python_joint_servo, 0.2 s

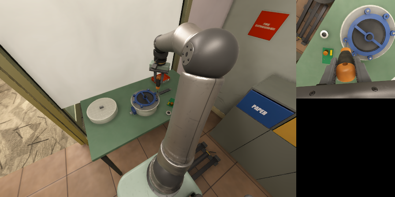R joints 60 16 37 99 -10 68 -151, 451 -228 296, 0 0 -100, 75 66 0, 31. Torso joints 512. Base. Camera 1 110 723, 59 -34 -73, -50 -86 0
arm.servo_j([1.047, 0.277, 0.650, 1.736, -0.180, 1.189, -2.637])
arm.gripper.move(0.031)
torso.move(0.512)
base.move(0.000, 0.000, 0.000)

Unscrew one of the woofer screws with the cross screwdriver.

arm.servo_j([1.050, 0.280, 0.653, 1.741, -0.177, 1.182, -2.652])
arm.gripper.move(0.021)
